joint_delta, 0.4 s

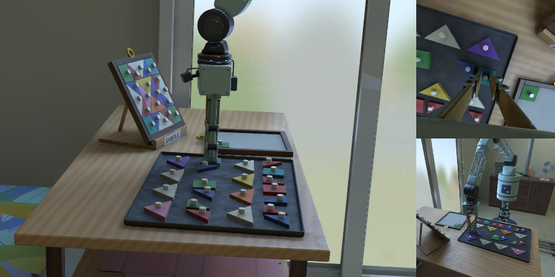R joints 8 65 82 0 34 -14, 924 -130 799, 0 0 -100, 11 -99 0, 25. Torso joints 242. Camera 863 1669 1293, 4 -97 -25, -100 -5 4

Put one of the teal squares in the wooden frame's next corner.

R500499501500500500485
